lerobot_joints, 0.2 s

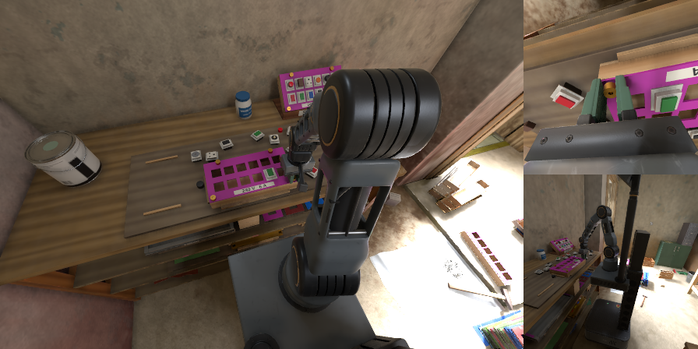R joints 16 11 134 1 34 168, 367 -84 80, 1 1 -100, 8 100 1, 17. Torso joints 510. Base. Camera 9 145 677, 55 -17 -82, -30 -96 0
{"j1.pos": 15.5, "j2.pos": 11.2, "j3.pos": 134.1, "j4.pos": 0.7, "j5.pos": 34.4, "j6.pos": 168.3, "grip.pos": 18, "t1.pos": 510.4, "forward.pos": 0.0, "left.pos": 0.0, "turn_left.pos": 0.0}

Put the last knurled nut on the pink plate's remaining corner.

{"j1.pos": 15.5, "j2.pos": 11.4, "j3.pos": 134.1, "j4.pos": 0.7, "j5.pos": 34.2, "j6.pos": 168.6, "grip.pos": 34, "t1.pos": 510.3, "forward.pos": 0.0, "left.pos": 0.0, "turn_left.pos": 0.0}
